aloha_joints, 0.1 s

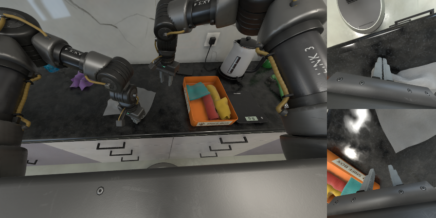R joints 114 0 -119 79 -65 29 25, 568 -42 117, 0 0 -100, 58 81 0, 39. L joints 102 16 -111 127 -69 0 -11, 392 124 22, -1 1 -100, 50 87 0, 2. Torso joints 688. Base. Head -3 56. Camera 121 -3 521, 56 -3 -83, -5 -100 0
[1.784, 0.279, -1.935, 2.217, -1.210, -0.005, -0.199, 0.01, 1.990, -0.006, -2.081, 1.386, -1.136, 0.505, 0.443, 0.35, 0.688, 0.000, 0.000, 0.000, -0.054, 0.979]

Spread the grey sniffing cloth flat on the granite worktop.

[1.778, 0.234, -1.921, 2.200, -1.213, 0.000, -0.133, 0.00, 1.982, 0.010, -2.071, 1.378, -1.156, 0.498, 0.513, 0.38, 0.688, 0.000, 0.000, 0.000, -0.054, 0.979]
